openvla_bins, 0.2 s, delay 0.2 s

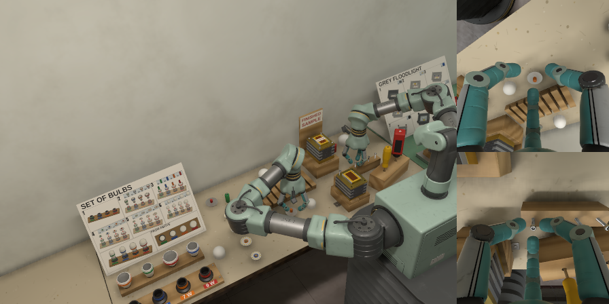R 549 37 1850, 12 77 63, 99 -5 -13, 22, tips 0 -19 147, 16 10 146, -16 9 146. L 243 198 1607, 12 77 63, -89 36 -28, 38, tips 0 27 147, 23 -14 147, -24 -13 147. Base. Camera 1344, -12 -77 -63

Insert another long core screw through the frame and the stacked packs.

128 128 128 128 128 128 39 128 128 128 128 128 128 128 128 128 128 128 128 128 128 128 68 128 128 128 128 128 128 128 128 128 128 128 128
